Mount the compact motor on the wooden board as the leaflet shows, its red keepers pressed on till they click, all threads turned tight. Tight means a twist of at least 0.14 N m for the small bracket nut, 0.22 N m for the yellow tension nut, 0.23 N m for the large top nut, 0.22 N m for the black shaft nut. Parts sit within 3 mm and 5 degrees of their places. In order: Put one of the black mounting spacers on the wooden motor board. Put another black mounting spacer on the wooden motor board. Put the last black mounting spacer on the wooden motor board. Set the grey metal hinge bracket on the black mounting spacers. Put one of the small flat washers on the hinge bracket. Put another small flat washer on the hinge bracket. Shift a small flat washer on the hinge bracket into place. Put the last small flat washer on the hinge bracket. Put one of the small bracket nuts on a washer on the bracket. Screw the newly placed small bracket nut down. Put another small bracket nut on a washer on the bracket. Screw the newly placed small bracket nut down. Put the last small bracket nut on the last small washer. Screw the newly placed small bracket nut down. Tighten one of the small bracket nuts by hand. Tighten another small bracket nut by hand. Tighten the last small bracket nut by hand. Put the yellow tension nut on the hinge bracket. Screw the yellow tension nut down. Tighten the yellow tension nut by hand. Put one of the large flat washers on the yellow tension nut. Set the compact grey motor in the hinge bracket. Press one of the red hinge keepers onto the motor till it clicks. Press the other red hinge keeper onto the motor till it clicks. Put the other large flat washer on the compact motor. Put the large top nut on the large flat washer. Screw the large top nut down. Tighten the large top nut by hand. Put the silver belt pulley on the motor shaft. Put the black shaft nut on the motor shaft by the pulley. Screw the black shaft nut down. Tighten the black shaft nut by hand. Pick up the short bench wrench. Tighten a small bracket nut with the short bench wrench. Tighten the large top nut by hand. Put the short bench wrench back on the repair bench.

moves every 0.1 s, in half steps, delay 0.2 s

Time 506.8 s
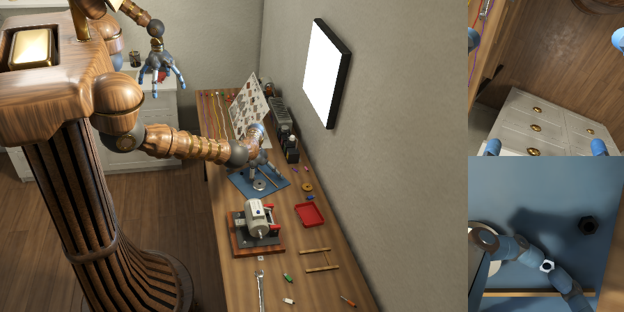C541 R538841608503600500523500597014t500483661i637500665m500517662r358500661e509730516 L418744669500600499485499401196t500610679i610500679m500390679r390500679e335611661

Ri498500501r508500506
Ri498500501r508500505
Rr508500505
hold
R500494496r508500505
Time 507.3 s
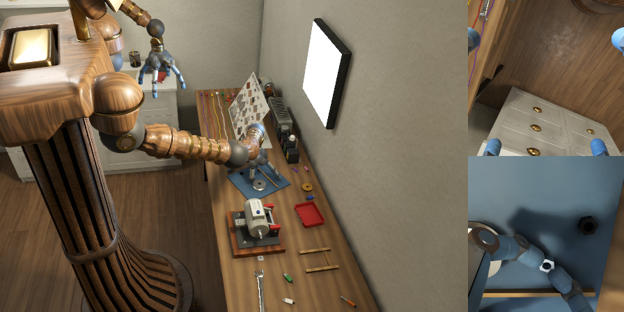C541 R538841608503600500523500597013t500483662i632500669m500517662r367500667e509730516 L418744669500600499485500401196t500610679i610500679m500390679r390500679e335611661

R500486496
R499480498i501500499r508500505
R499474498r506500503
R498462497e516480500
R498448497499502498500
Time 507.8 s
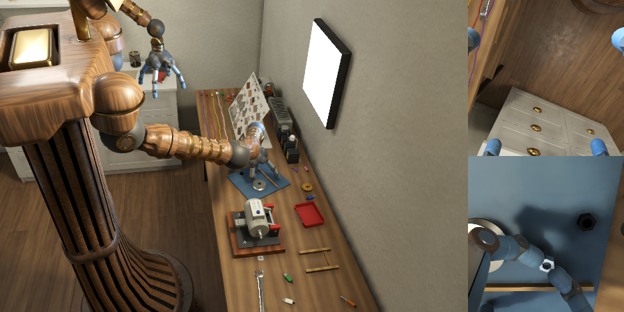C541 R538838608503600500523500597013t500483662i627500672m500516662r376500673e511729514 L419744669500600499485499401196t500610679i610500679m500390679r390500679e335611661

R498432497498502497500
R496418493500502496500
R490418468499504494500
R484428442498504492500e539476437
R475450420498504492500e535486423
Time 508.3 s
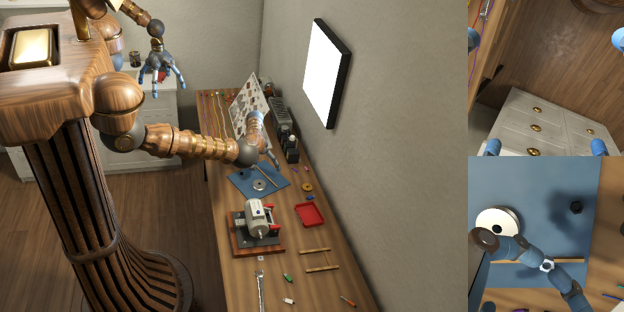C541 R537819606508600499525499597013t500483662i626500673m500516662r378500674e519722506 L418744670500600499485499401196t500610679i610500679m500390679r390500679e335611661

R471468405499504494500e526498416
R469478399497504495500e519504411
R468482398497504495500e514504415
R468482400497504495500e509502415
R468480400497504495500e506500417
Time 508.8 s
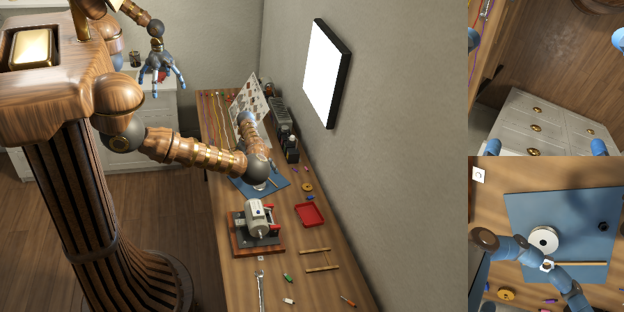C541 R530810581515599498529498596013t500483662i626500673m500516662r378500674e526720480 L418744669500600499485499401196t500610679i610500679m500390679r390500679e335611661

R468482400497504495500e502498419
R469482399497504495500e501496420
R468482398496504493500e498494419
R468482398498504492500e494492421
R469480399499504494500e492488421
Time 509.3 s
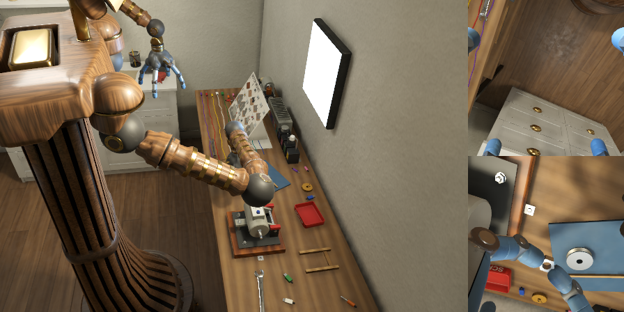C541 R522804555522598497532496595013t500483662i626500673m500516662r378500674e527720456 L418744669500600499485499401196t500610679i610500679m500390679r390500679e335611661

R469480399497504495500e490486422
R469482399496504493500e486488422
R468482400498504492500e483484422
R469480399499504494500e480478421
R470488404499506494500e479478426
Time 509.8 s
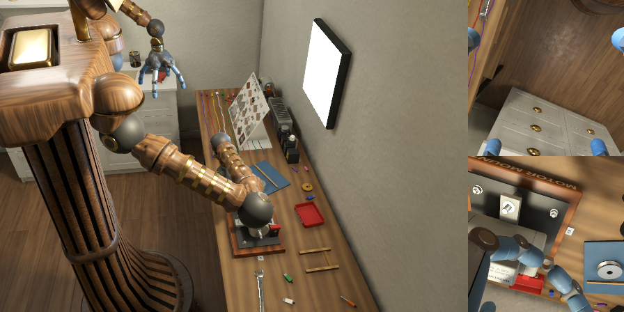C541 R514799528529596495534494594013t500483662i626500673m500516662r378500674e523716432 L418744669500600499485499401196t500610679i610500679m500390679r390500679e335611661

R477520427498504492500e478498452
R487552456497504495500e480518479
R506558482498504497500
R524546497
R530530503
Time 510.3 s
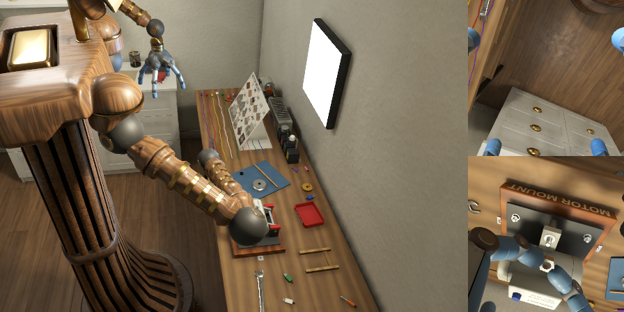C541 R510806512534594493538493592013t500483662i626500673m500516662r378500674e518716420 L418744669500600500485500401196t500610679i610500679m500390679r390500679e335611662

R525516503
R513506499
hold
hold
R499498498
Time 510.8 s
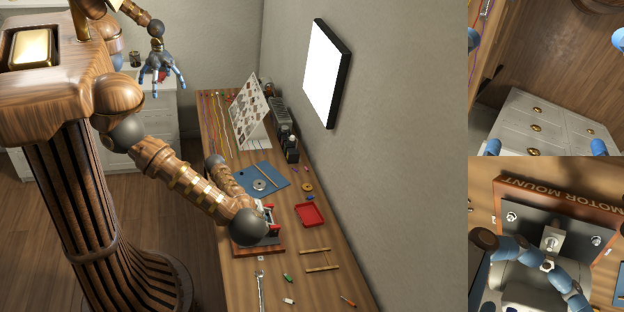C541 R516810512534594493538493592013t500483662i626500673m500516662r378500674e518717421 L419744669500600499485499401196t500610679i610500679m500390679r390500679e335611662

hold
hold
R499500498
R499500498
R499500498t500503498m498497498r501500501
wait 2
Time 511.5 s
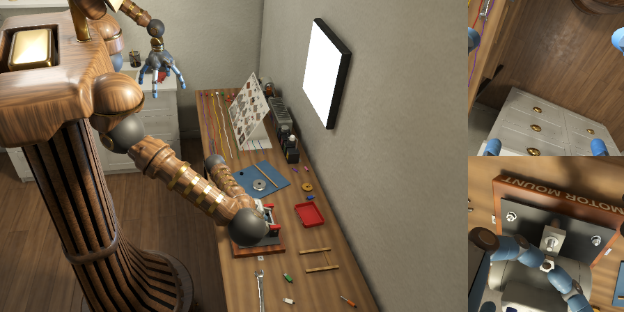C541 R516810513534594493538493592013t500483662i626500673m500516662r378500674e518717421 L418744669500600499485499401196t500610679i610500679m500390679r390500679e335611662

R499506498500500496500
R502514499497500490500
R502518499497500490500t500501499m501497498
R500516500497500490500
R502514499t500499503i520500485m501501503r475500483
